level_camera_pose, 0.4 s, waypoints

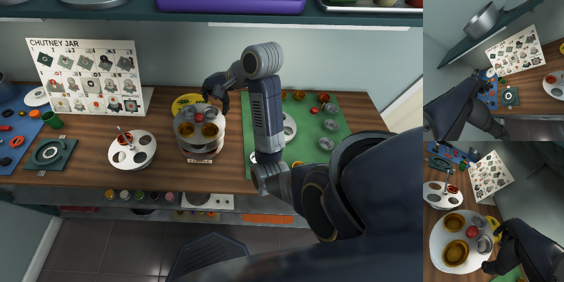R 12 445 425, -1 100 1, -71 -1 70, 43, tips 15 7 124, 15 86 125, 7 44 74, -10 40 66, -21 40 59. L -511 262 207, 0 100 0, 38 0 -92, 96, tips 15 12 123, 21 -106 124, 4 -106 125, -13 -107 122, -28 -104 102. Base. Head -22 57. Camera 656, 0 84 54, 100 0 0
R503611356499600501429499570043t500500500i500500500m500500500r500500500l500500500 L372566302500600500538500408096t500500500i500500500m500500500r500500500l500500500 B500500500 E500500

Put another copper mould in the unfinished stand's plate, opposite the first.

R539619351500600500453500588043 L372565302500600500538500408096
